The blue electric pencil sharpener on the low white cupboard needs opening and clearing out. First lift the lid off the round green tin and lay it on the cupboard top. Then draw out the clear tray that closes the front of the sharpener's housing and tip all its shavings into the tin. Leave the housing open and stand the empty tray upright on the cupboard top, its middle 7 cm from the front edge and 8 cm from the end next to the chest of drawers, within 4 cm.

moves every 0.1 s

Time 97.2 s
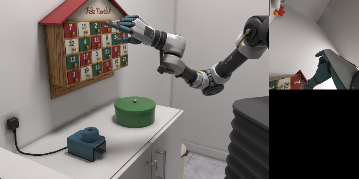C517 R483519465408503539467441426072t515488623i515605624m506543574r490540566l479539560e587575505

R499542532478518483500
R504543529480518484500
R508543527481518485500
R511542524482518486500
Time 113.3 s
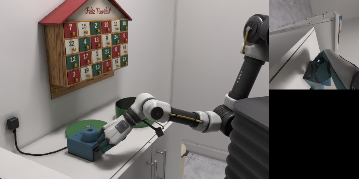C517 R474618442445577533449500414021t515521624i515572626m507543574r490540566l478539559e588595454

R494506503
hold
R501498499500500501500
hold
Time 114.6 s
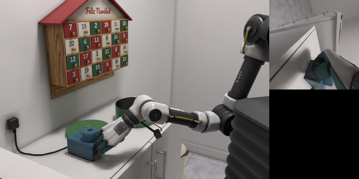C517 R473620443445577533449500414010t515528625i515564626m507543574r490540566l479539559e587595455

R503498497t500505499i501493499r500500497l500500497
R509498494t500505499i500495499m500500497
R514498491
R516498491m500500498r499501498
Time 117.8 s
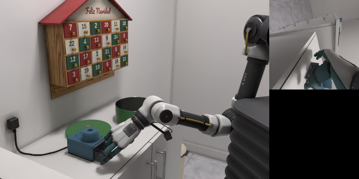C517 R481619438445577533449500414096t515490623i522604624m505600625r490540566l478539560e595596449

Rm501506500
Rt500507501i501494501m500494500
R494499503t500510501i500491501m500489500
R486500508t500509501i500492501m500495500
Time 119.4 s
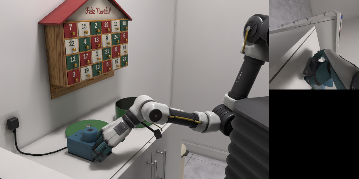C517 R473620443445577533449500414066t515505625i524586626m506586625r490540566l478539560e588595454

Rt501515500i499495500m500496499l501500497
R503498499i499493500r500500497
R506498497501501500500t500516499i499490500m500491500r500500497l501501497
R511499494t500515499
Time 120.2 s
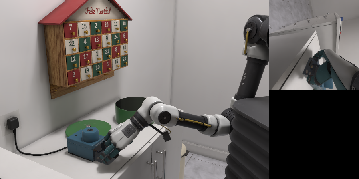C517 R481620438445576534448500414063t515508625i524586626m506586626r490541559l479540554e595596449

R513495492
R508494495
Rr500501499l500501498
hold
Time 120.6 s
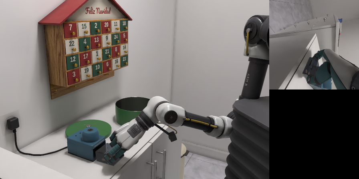C517 R485618436445576534448501414063t515508625i524586626m506586625r490541557l478541552e598596446

hold
Rr499501499
hold
R504496502
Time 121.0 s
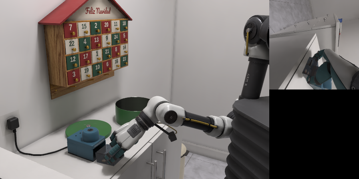C517 R485618436445576534448501414063t515508625i523586626m507586625r490543556l478542551e598596446

R510493508500501499500
R518489517500502498500
R525483526501503496500
R527478535502504495500
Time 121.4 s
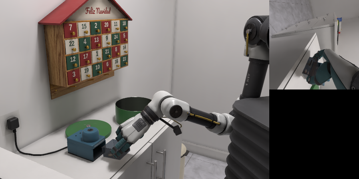C517 R491615443448578535446502416063t515508625i523586626m507586625r489543556l478542551e602597452

R522475542504505495500
R515474546505506495500
R507474548506507495500
R502474548507507494500
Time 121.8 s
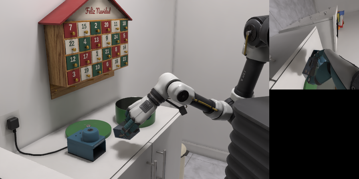C517 R499605462457579544440511421063t515508625i523586626m507586625r489543556l478542551e602594476

R499474549509507493500
R498475549511506492500
R497476549512506491500
R498479549513505490500
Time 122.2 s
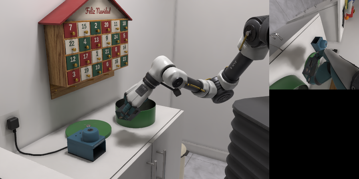C517 R499595483470576558436529429063t515508625i523586626m507586625r489543556l478542551e594578504

R500482547514503489500
R502487546515502487500
R504493542514500486500
R506498539513498486500
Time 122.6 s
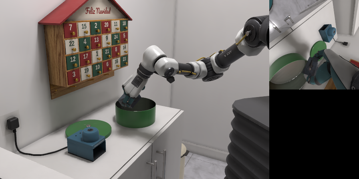C517 R501590503485567572441553439063t515508625i523586626m507586625r489543556l478542551e588560519

R508500536513496486500
R509501531512494486500
R508501524511492487500
R508499520511491487500
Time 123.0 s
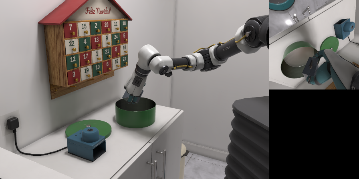C517 R504590517491557582459573445063t515508625i523586626m507586625r489543556l478542551e587551523

R507498515510490487500
R507496513510489488500
R506496510509488488500
R506496510509488488500
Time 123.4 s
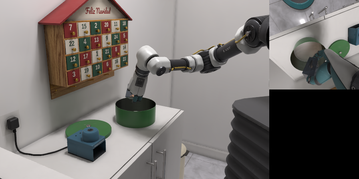C517 R507589523487547587481585451063t515508625i523586626m507586625r489543556l478542551e587554522

R506497508509488488500
R507497508509488489500
R507497507510488489500
R506497507510488488500
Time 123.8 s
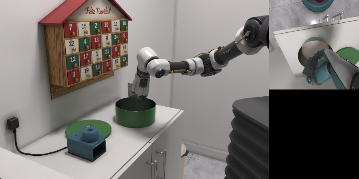C517 R509588527478539590504592461063t515508625i523586626m507586625r489543556l478542551e587557520

R506499506510488488500
R505498506511488489500
R506498506511488490500
R505497505511488490500t502515499i500491499m499493499
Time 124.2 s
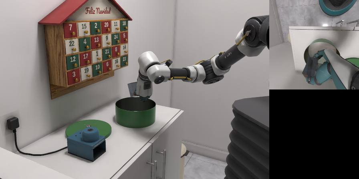C517 R511588530468530590524594477063t515508625i523586626m507586625r489543556l478542551e589564516

R504497504512488490500
R504498503513488491500
R503497501513488492500
R503497500514489492500
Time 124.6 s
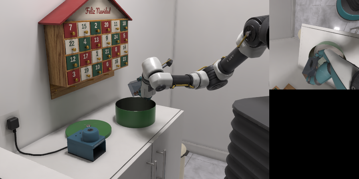C517 R512587532456520588539592499063t515507625i524586625m506586625r489543556l478542551e592570512

R502498498515489492500
R501499497515489493500
R501500495515489494500
R501500494515490495500
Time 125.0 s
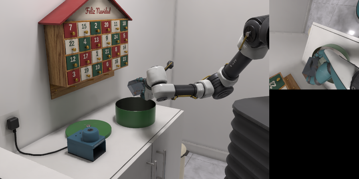C517 R512586531444508583547585523063t515507625i524585625m506586625r489543556l478542551e597578504

R501500493516490495500
R500498492517491495500
R501498491517492495500t500516499i500492500
R501498491517492495500
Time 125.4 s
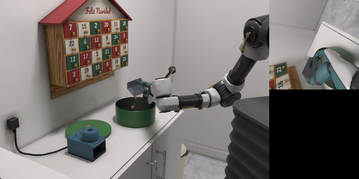C517 R512586528434495575549573548063t515507625i524586625m506586625r489543556l478542551e602584497

R502497491517492496500
R502497491517492496500
R503497490517493496500
R502497491515494496500
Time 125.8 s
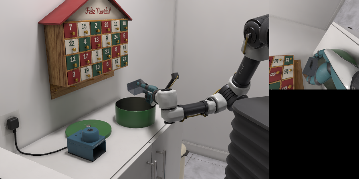C517 R512585524426483564547556569063t515508625i524586625m506586625r489543556l478542551e608586493

R501498493511496497500
R500498496507497499500
hold
hold
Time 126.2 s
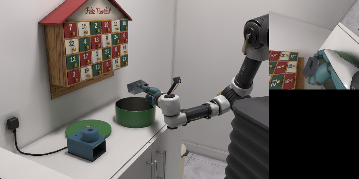C517 R512584522422478559545546577063t515508625i524586625m506586625r489543556l478542551e611587493

hold
R500498499496500501500
R500497499492501502500
R499497500488501503500
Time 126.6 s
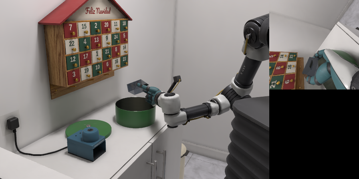C517 R513584522423480560544551574063t515508625i524586625m506586625r489543556l478542551e610586493

R497497500484501504500
R497497499482501504500
R497497497481501504500
R496498496481502504500
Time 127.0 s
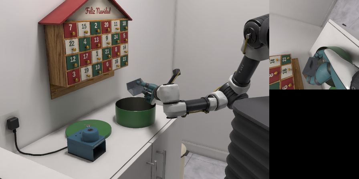C517 R512584522424490565542570559063t515508625i524586625m506586625r489543556l478542551e608584496

R496498495480502504500
R495497493480502504500
R495497491481502503500
R495497489481502503500
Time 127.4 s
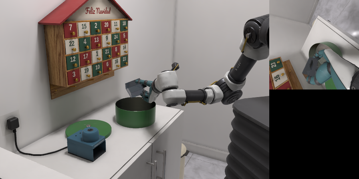C517 R510584520427505568538585536063t515508625i524586625m506586625r489543556l478542551e603581501

R495497488480502504500
R494497485480503504500
R494498483481503503500
R494499480481503503500
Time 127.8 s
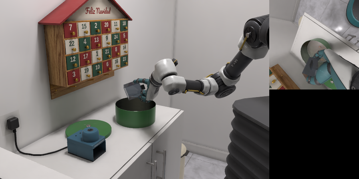C517 R508585515429519567534594509063t515508625i524586625m506586625r489543556l478542551e598576507

R494499479481503502500
R494500476480503502500
R494500474480503502500
R494502473480504502500
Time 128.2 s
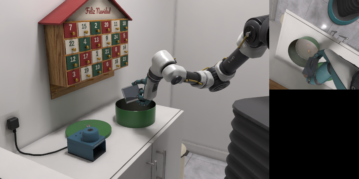C517 R505586506431535563530594481063t515508625i524586625m506586625r489543556l478542551e593570512

R495503472480504501500
R496505470480504501500
R497505468481503501500
R498507466481504501500
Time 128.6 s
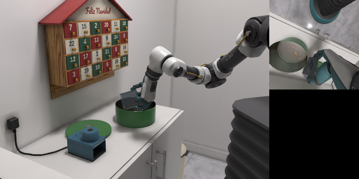C517 R504588494433550555526585455063t515508625i524586625m506586625r489543556l478542551e590568513

R498507465480504500500
R498507464480504500500
R499508463480503500500
R498510461481503501500
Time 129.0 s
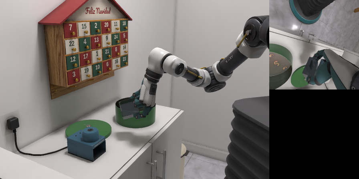C517 R503593480436564543522569431063t515508625i524586625m506586625r489543556l478542551e589571509

R498510459480504501500
R497511456480504500500
R496512455481503500500
R493514452481503501500
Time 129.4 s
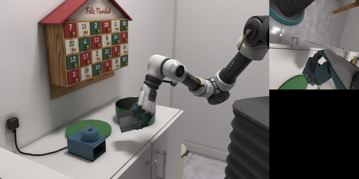C517 R501598462437573527517547414063t515508625i524586625m506586625r489543556l478542551e590582496

R491515449481504500500
R488515447481504500500
R484515448483504501500
R478515450484504501500
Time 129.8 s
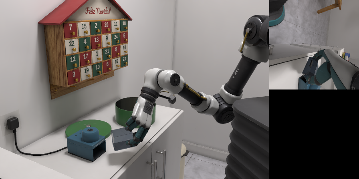C517 R496605441438577511512523403063t515508625i524586625m506586625r489543556l478542551e590593472

R471513453486503501500
R464513458488503501500
R458512463490504501500
R454511468493504502500
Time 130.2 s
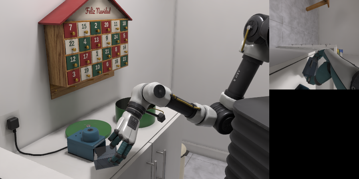C517 R481611423437578500506506400063t515508625i524586625m506586625r489543556l478542551e582593454

R455510474495503502500
R465513481497502501500
R476516488498502501500
R489516495
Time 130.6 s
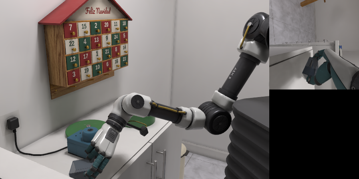C517 R466617414436577498503500400063t515508625i524586625m506586625r489543556l478542551e571588446

R497512499
R501507501
hold
hold
